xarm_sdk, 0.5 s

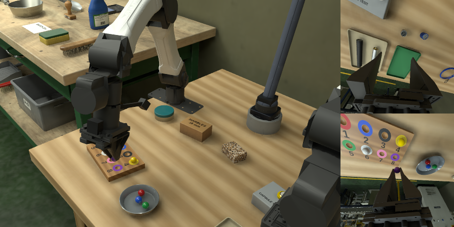R 440 -169 64, 25 6 -97, -23 97 0, 15. L 397 294 111, -2 -2 -100, -1 100 -2, 75. Camera 855 367 599, -64 -55 -53, -66 76 0
right.set_servo_cartesian([439.8, -169.1, 63.8, -179.9, 14.6, -166.8])
right.set_gripper_position(166)
left.set_servo_cartesian([396.5, 294.2, 111.1, -179.1, -1.4, -179.5])
left.set_gripper_position(850)

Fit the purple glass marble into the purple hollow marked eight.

right.set_servo_cartesian([433.9, -171.8, 51.1, -180.4, 12.1, -164.0])
right.set_gripper_position(144)
left.set_servo_cartesian([396.5, 294.1, 111.1, -179.1, -1.4, -179.5])
